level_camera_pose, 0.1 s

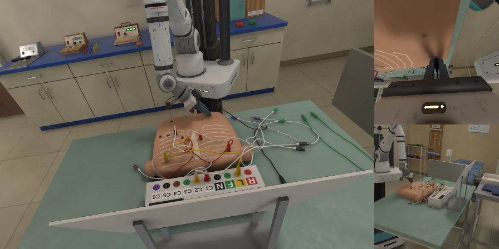R 16 514 726, 64 77 6, -9 -1 100, 11. Base. Camera 1374, -9 62 78, 99 14 0
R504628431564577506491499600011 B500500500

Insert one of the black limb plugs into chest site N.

R504628431564577506491500600024
